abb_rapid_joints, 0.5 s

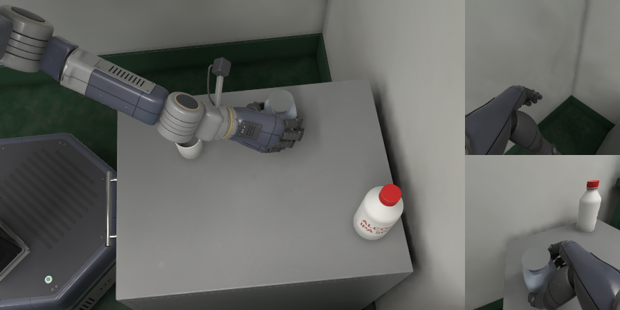R joints -28 37 108 81 17 -34 -12, 491 -470 50, 68 12 -72, 18 -98 1, 64, tips 15 9 124, 21 87 126, 4 89 125, -13 84 122, -28 86 109. L joints -47 12 5 127 -24 -96 63, 399 -2 272, 21 -45 -87, -92 -39 -2, 96, tips 15 12 123, 21 -106 124, 4 -106 125, -13 -107 122, -28 -104 102. Torso joints 481. Camera 83 -750 952, 28 30 -91, 64 -76 -5
T_ROB_R: MoveAbsJ [-28.1,37.0,108.0,81.1,17.1,-34.4,-11.7], vmax, fine, tool0;
T_ROB_R: g_MoveTo 63.6;
T_ROB_R: Set_thumb [15.1,9.3,124.5];
T_ROB_R: Set_index [20.9,86.8,125.7];
T_ROB_R: Set_middle [4.0,88.9,124.9];
T_ROB_R: Set_ring [-12.9,83.6,121.7];
T_ROB_R: Set_little [-28.0,86.4,109.5];
T_ROB_L: MoveAbsJ [-46.9,11.8,4.7,127.1,-24.3,-96.1,62.9], vmax, fine, tool0;
T_ROB_L: g_MoveTo 96.0;
T_ROB_L: Set_thumb [15.0,11.9,123.1];
T_ROB_L: Set_index [21.1,-105.6,124.2];
T_ROB_L: Set_middle [4.0,-106.2,125.3];
T_ROB_L: Set_ring [-12.6,-106.9,121.5];
T_ROB_L: Set_little [-28.2,-104.3,102.2];
Set_torso [481.2];

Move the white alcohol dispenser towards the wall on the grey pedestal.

T_ROB_R: MoveAbsJ [-28.5,39.0,108.4,84.5,14.1,-36.8,-10.2], vmax, fine, tool0;
T_ROB_R: g_MoveTo 47.2;
T_ROB_R: Set_thumb [16.1,29.3,122.5];
T_ROB_R: Set_index [20.9,73.8,124.7];
T_ROB_R: Set_middle [4.0,76.9,123.9];
T_ROB_R: Set_ring [-12.9,80.8,121.7];
T_ROB_R: Set_little [-28.0,82.5,109.5];
T_ROB_L: MoveAbsJ [-46.9,11.8,4.7,127.2,-24.3,-96.1,62.9], vmax, fine, tool0;
